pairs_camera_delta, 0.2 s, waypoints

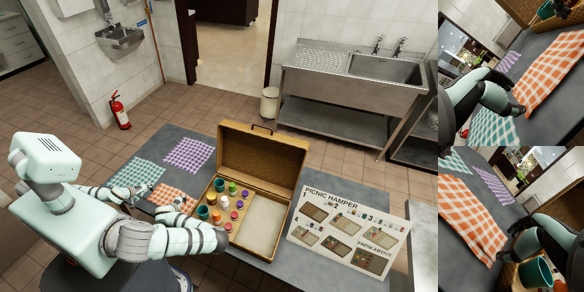R -199 318 1219, 14 54 83, 31 -82 49, 44, tips 12 11 105, 18 67 105, 3 68 106. L -392 267 1282, 17 55 82, -55 74 -39, 44, tips 13 -12 105, 18 -68 105, 3 -68 106. Base. Camera 1944, -5 -71 -70

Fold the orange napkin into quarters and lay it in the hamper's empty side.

R: position x=+0 y=-10 z=+7 rotation rx=-1.4 ry=-4.5 rz=-5.0 thumb thumb_x=+0 thumb_y=+0 thumb_z=+0 index index_x=+0 index_y=-1 index_z=+0 middle middle_x=+0 middle_y=-1 middle_z=+0 | L: position x=+4 y=-1 z=-2 rotation rx=-0.1 ry=+4.3 rz=+5.7 thumb thumb_x=+0 thumb_y=+0 thumb_z=+0 index index_x=+0 index_y=+1 index_z=+0 middle middle_x=+0 middle_y=+1 middle_z=+0 | base forward=+0 left=+0 turn_left=+0.0
